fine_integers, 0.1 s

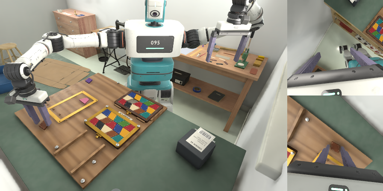R 486 -537 40, -1 0 -100, -24 -97 0, 47. L 329 300 261, 0 0 -100, 0 -100 0, 128. Base. Camera 1039 -131 602, -79 7 -61, 7 100 2
48624,-53710,4034,-31173,3850,85,4721,32949,29969,26095,31405,24,1,12800,0,0,0

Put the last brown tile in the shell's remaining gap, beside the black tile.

48771,-53747,3044,-31170,3841,75,4421,32966,29961,26094,31406,23,-1,12800,0,-5,-2
